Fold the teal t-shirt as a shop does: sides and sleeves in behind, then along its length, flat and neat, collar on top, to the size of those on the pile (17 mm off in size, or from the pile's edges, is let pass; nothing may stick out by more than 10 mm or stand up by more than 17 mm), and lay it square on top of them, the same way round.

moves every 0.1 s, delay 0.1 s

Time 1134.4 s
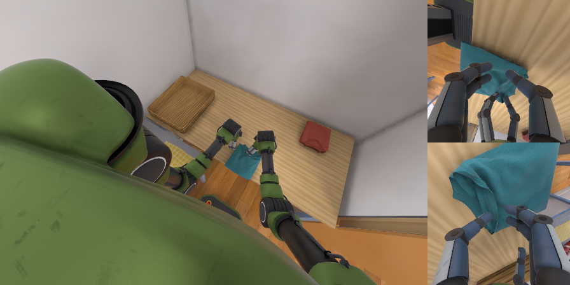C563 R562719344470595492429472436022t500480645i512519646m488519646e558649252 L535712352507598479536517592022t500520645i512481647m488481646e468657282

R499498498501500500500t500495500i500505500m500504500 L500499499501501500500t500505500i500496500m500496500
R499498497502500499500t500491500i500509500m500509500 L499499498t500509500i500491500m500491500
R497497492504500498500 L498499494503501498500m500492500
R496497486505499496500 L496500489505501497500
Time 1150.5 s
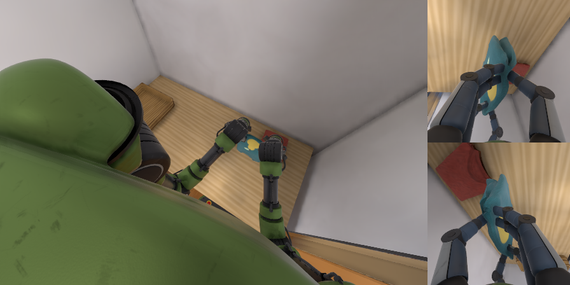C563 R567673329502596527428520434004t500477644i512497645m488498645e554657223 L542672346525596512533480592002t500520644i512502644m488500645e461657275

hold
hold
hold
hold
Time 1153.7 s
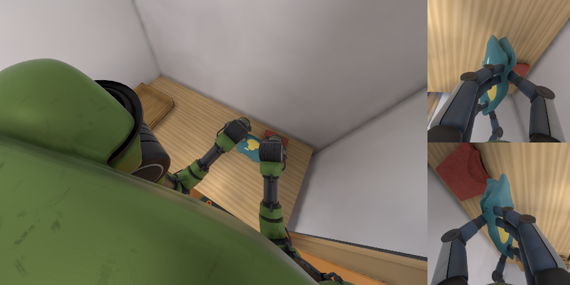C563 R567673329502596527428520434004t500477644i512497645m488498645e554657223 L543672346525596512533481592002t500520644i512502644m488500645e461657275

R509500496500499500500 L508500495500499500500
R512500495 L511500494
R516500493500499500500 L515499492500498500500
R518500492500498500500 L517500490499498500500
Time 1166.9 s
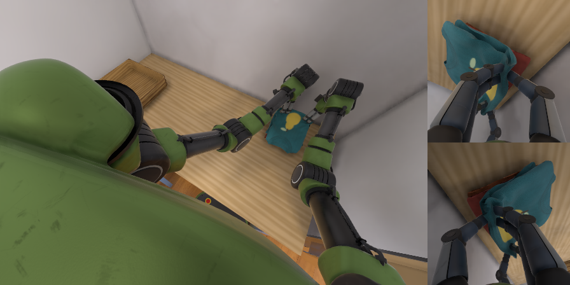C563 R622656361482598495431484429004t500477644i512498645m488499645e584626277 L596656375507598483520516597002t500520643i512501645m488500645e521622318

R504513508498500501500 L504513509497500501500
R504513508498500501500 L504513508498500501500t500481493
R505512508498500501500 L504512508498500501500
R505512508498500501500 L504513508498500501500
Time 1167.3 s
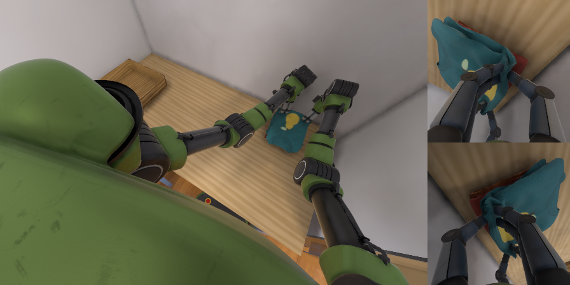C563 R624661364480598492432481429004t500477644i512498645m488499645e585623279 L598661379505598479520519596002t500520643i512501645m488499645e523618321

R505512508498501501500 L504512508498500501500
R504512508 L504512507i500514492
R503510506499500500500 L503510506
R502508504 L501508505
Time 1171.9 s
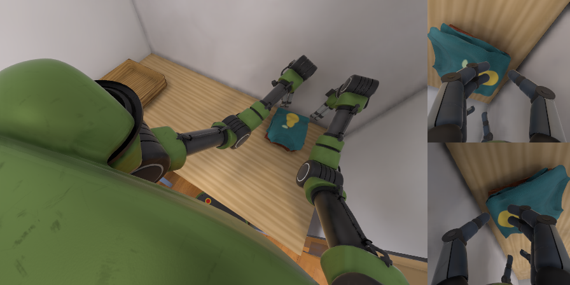C563 R632649365488599507431496428030t500476645i512523646m488523646e588624277 L595648386512599493520504598031t500525646i512477646m488477646e520621321

R499499498 L498499498
R500501496 L496500497
R500503490500501501500 L491503494499500499500
R501505484501501503500 L485505491499499498500
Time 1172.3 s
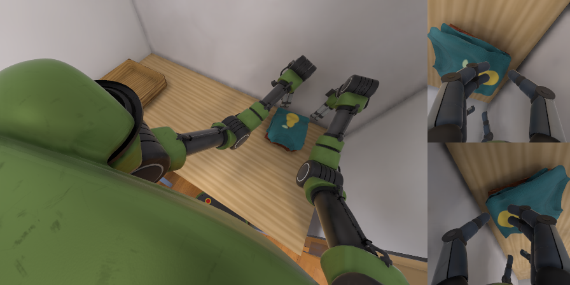C563 R632649365488599507431496428030t500476645i512523646m488523646e588624277 L594648385513599493520504598031t500525646i512477646m488477646e519621321

R501508478501502504500 L479508488498498497500
R502510473502502504500 L476510485498498496500
R502511471502503504500 L474511484497498496500
R502511470502503505500 L473512484497498496500
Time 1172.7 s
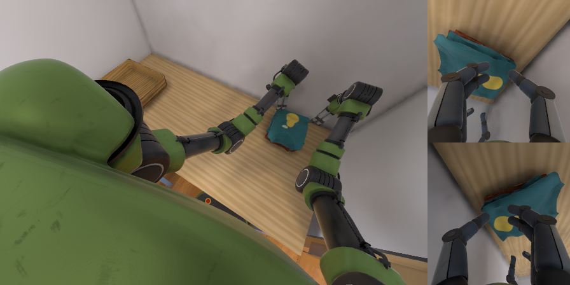C563 R632651358484598508430495429030t500476645i512523646m488523646e588628272 L588651382516598491518505598031t500525646i512477646m488477646e514628318

R503511470501503505500 L472511484497498496500
R502511470501502505500 L473512484497498496500
R502512471501502504500 L474512484498498496500
R501514473501502504500 L476514484498498497500
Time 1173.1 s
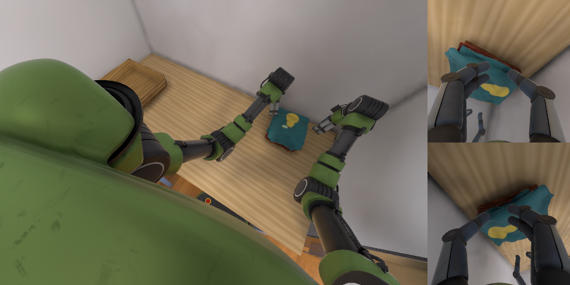C563 R633655348479597511428492431030t500476645i512523646m488523646e588635264 L579655376521597489516508598031t500525646i512477646m488477646e506637314

R499518476 L480518483
R497521480 L484522483499500499500
R495524484 L488525484
R495525487 L490525485
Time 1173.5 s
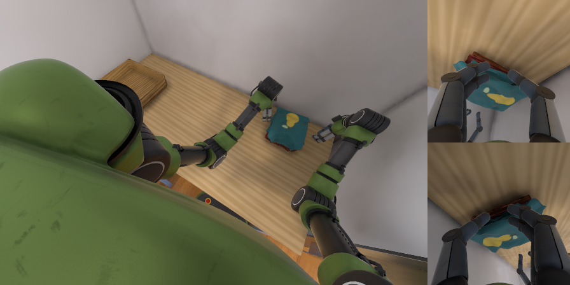C563 R633661340476596512427490432030t500476645i512523646m488523646e586640257 L572661371524596488515509598031t500525646i512477646m488477646e498643308

R495524491 L493524489
R496520495 L496521492
R497514498 L499515496
R498509499 L500509498
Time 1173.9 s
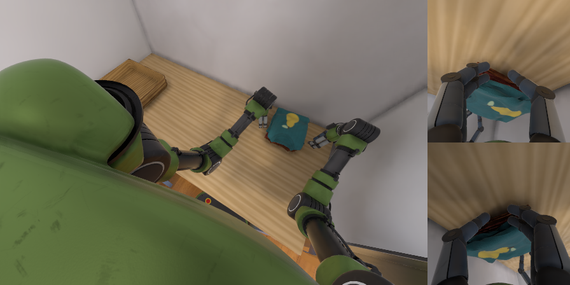C563 R632670337476596512427490432030t500476645i512523646m488523646e583644253 L570670367524596487515509598031t500525646i512477646m488477646e493647303

R498504500 L501504499
R497501500
R495499501501500500500 L503500497
R493499502 L504499496
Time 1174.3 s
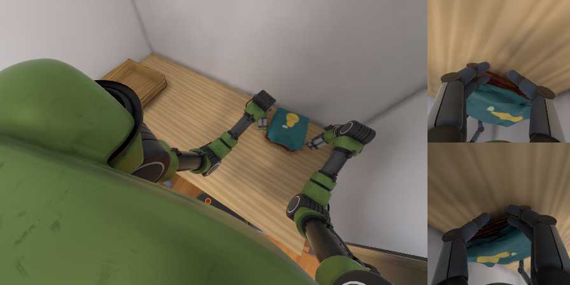C563 R631672336476596512427490432030t500476645i512523646m488523646e582644252 L570673366524596487515509598031t500525646i512477646m488477646e493647303

R492499503 L506499496
R492499504 L506499496
R492499504 L506499496
R492499504 L506499496
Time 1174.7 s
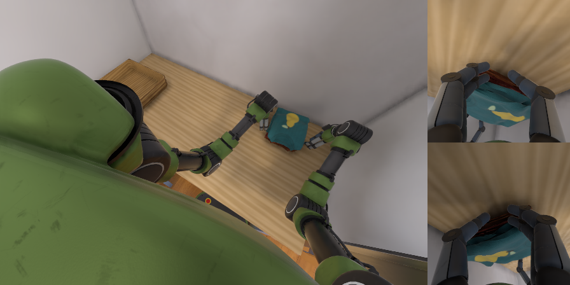C563 R629672338476596513427491432030t500476645i512523646m488523646e581644252 L572673365524596487515509598031t500525646i512477646m488477646e494647302

R492499503 L506499496
R492499503 L506499496
R494499502 L504499496
R496499501 L503499497
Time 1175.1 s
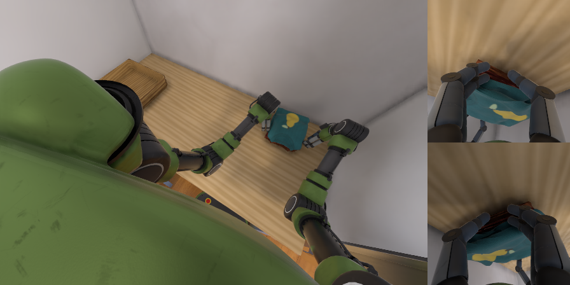C563 R627672339476596513427491432030t500476645i512523646m488523646e580645253 L574673364524596487515509598031t500525646i512477646m488477646e495647302

hold
R498499500
hold
hold
hold
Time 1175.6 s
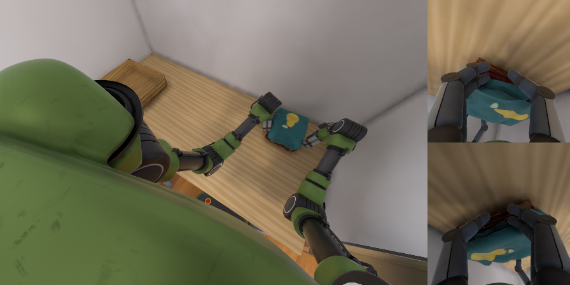C563 R626672340476596513427491432030t500476645i512523646m488523646e580645253 L575672364524596487515509598031t500525646i512477646m488477646e496646302

R501499499 L498500500
R502499498 L496500501
R506499496 L492500504500499500500
R510499495 L489500507
R512498497 L490500511
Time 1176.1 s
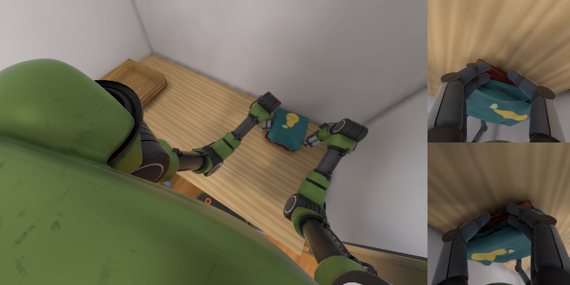C563 R627672339475596513427491432030t500476645i512523646m488523646e580645253 L574673364524596487515509598031t500525646i512477646m488477646e495647302

R511498501 L494500514
R509498506 L500499516
R508498509 L505499517
R507497511 L508499517
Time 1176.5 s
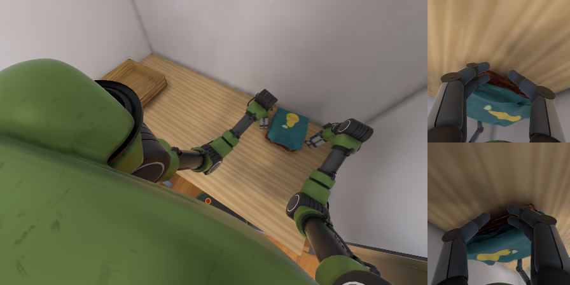C563 R631672339475596513427490432030t500476645i512523646m488523646e583643254 L572673369524596487515509598031t500525646i512477646m488477646e495646304

R506496512 L508499517
R506497511 L508499517
R506497511 L508498518
R506497511 L508499517
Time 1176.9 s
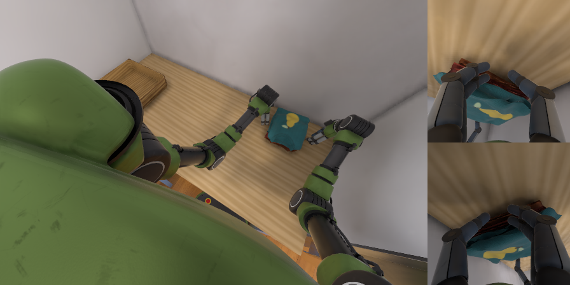C563 R633671343475596513427490432030t500476645i512523646m488523646e585641257 L575673375524596487515509598031t500525646i512477646m488477646e498643309

R505498511 L507499515
R504498508 L505499511
R502499504 L503499507
hold
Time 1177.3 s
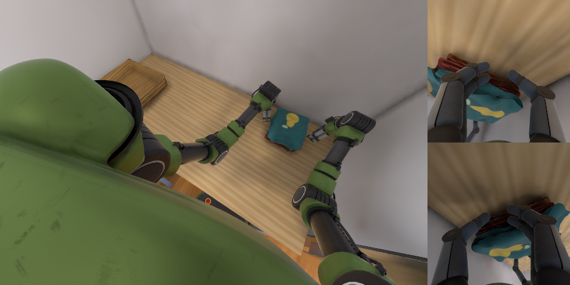C563 R635671347475596513427490432030t500476645i512523646m488523646e587638260 L578673380524596487515509598031t500525646i512477646m488477646e501640312

hold
hold
R498499500 L500499499
R498499501 L501499498
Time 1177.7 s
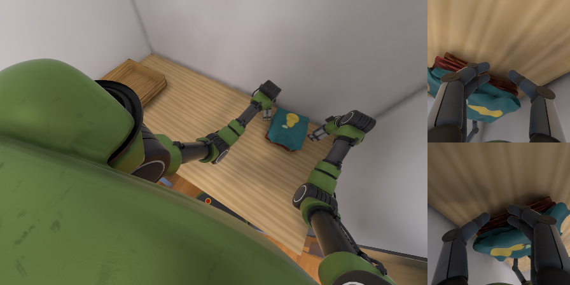C563 R636671348476596513427491432030t500476645i512523646m488523646e587638261 L579673381524596487515509599031t500525646i512477646m488477646e502639313

R496498502 L503499498
R494498503 L505499497
R493498503 L507499497
R493499503 L507499496
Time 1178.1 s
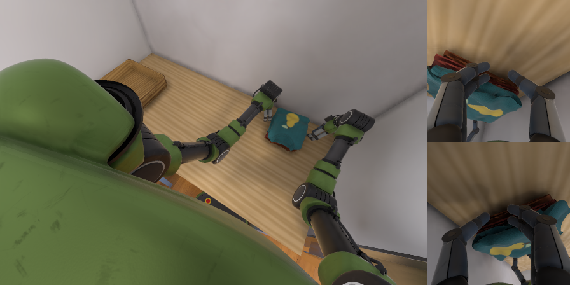C563 R635670349475596513427491432030t500476645i512523646m488523646e587637261 L580673381524596487514509599031t500525646i512477646m488477646e502639313

R493499503 L507499496
R493499503 L507499496
R493498503 L507499496
R493498503 L507499497
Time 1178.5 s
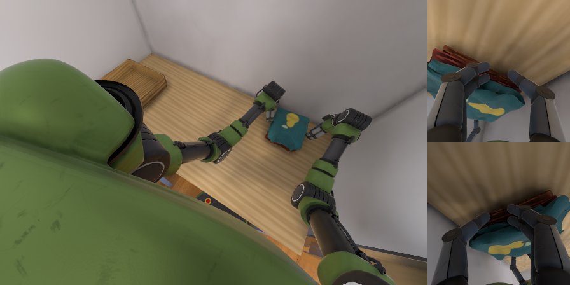C563 R632670350476596513427491432030t500476645i512523646m488523646e586638261 L583673380524596487515509599031t500525646i512477646m488477646e504638313

R494499503 L506499497
hold
hold
hold
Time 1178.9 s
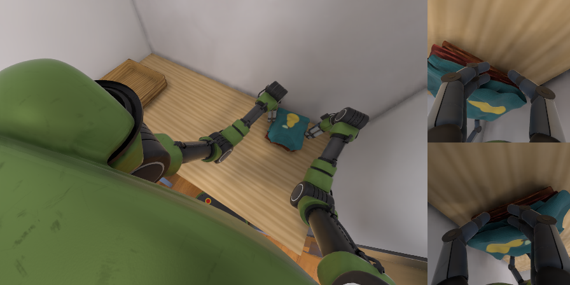C563 R631670351476596513427491432030t500476645i512523646m488523646e585638262 L585672379524596487515509598030t500525646i512477646m488478646e505637313

R500499499 L499500500m500499501
R502499498 L497500501
R506499496 L492500503
R510498494 L487500505m500499501
R512496493 L486496508
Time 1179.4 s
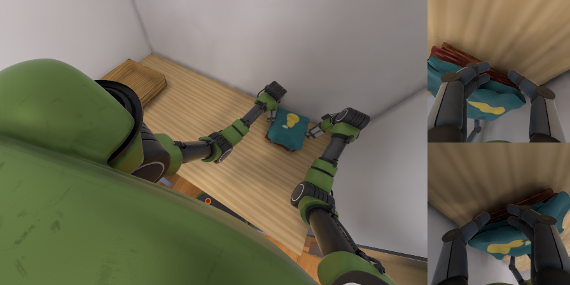C563 R632670350475596513427491432030t500476645i512523646m488523646e586637262 L583673380524596487515509598031t500525646i512477646m488477647e505638313

R512492495 L487492509
R510488498499500499500 L493485509m500501499
R508484502 L497481508
R506481505 L500478508
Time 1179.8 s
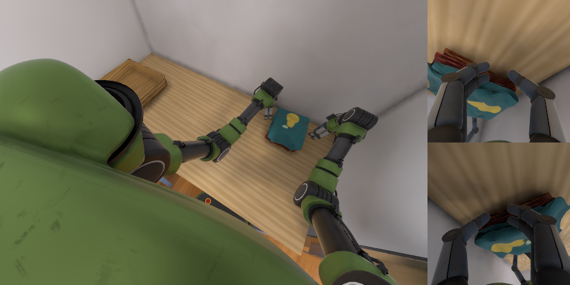C563 R636668349476596512427490432030t500476645i512523646m488523646e588636262 L580670383525596487515509599031t500525646i512477646m488477647e503638314

R505480506 L501477508
R503480507 L502477507
R502480508 L503477505
R500480510 L505478503
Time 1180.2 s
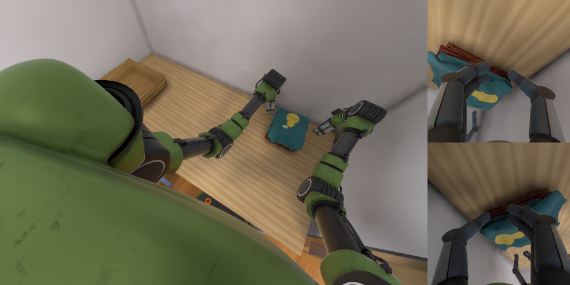C563 R638660352476596512427490432030t500476645i512523646m488523646e591632266 L581661386524596487514509599030t500525646i512477646m488477646e506634318

R499480512 L507478502
R497482512 L507480501
R497484511 L506483500
R498488507 L504487499
